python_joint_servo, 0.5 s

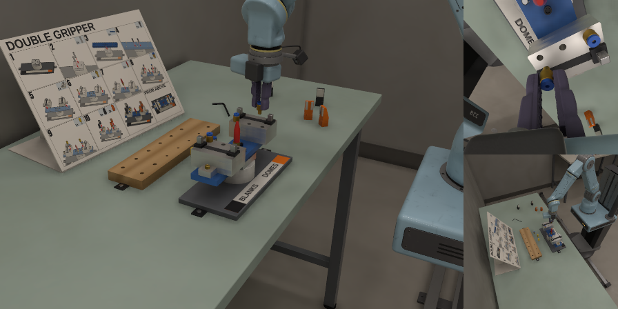R joints -16 27 -6 115 -7 44 -79, 500 86 162, 1 0 -100, 96 -26 1, 13. Torso joints 576. Base. Camera 97 1002 549, 41 -79 -45, -88 -47 2
arm.servo_j([-0.273, 0.464, -0.103, 2.007, -0.128, 0.775, -1.381])
arm.gripper.move(0.013)
torso.move(0.576)
base.move(0.000, 0.000, 0.000)

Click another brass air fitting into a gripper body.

arm.servo_j([-0.275, 0.501, -0.092, 2.038, -0.102, 0.699, -1.355])
arm.gripper.move(0.000)
